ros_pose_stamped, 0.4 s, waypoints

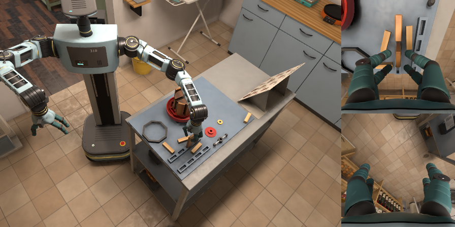R 554 -133 341, 0 0 -100, 0 100 0, 112, tips 19 -66 131, 19 66 131, -19 66 131, -19 -66 131. L 513 545 149, -1 0 -100, 82 57 0, 26, tips 19 21 131, 19 -21 131, -19 -21 131, -19 21 131. Base. Camera 1187 241 1285, -58 14 -80, 12 99 9
right_pose: {position: {x: 0.5539, y: -0.1327, z: 0.3414}, orientation: {x: -0.001, y: -1.000, z: 0.001, w: 0.000}}
right_gripper: {position: 0.1117}
right_thumb: {thumb_x: 0.0186, thumb_y: -0.0658, thumb_z: 0.1312}
right_index: {index_x: 0.0186, index_y: 0.0657, index_z: 0.1312}
right_middle: {middle_x: -0.0186, middle_y: 0.0657, middle_z: 0.1312}
right_ring: {ring_x: -0.0186, ring_y: -0.0657, ring_z: 0.1312}
left_pose: {position: {x: 0.5132, y: 0.5447, z: 0.1487}, orientation: {x: -0.462, y: -0.887, z: 0.001, w: 0.003}}
left_gripper: {position: 0.0263}
left_thumb: {thumb_x: 0.0186, thumb_y: 0.0211, thumb_z: 0.1308}
left_index: {index_x: 0.0186, index_y: -0.0214, index_z: 0.1310}
left_middle: {middle_x: -0.0186, middle_y: -0.0211, middle_z: 0.1308}
left_ring: {ring_x: -0.0186, ring_y: 0.0208, ring_z: 0.1307}
base: {forward: 0.0000, left: 0.0000, turn_left: 0.000}

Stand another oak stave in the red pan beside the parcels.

right_pose: {position: {x: 0.5540, y: -0.1325, z: 0.3414}, orientation: {x: -0.001, y: -1.000, z: 0.000, w: 0.000}}
left_pose: {position: {x: 0.5132, y: 0.5446, z: 0.1424}, orientation: {x: -0.468, y: -0.884, z: 0.001, w: 0.000}}
left_gripper: {position: 0.0265}
left_thumb: {thumb_x: 0.0185, thumb_y: 0.0211, thumb_z: 0.1309}
left_index: {index_x: 0.0186, index_y: -0.0209, index_z: 0.1310}
left_middle: {middle_x: -0.0186, middle_y: -0.0218, middle_z: 0.1307}
left_ring: {ring_x: -0.0186, ring_y: 0.0208, ring_z: 0.1308}
base: {forward: 0.0000, left: -0.0007, turn_left: 0.001}
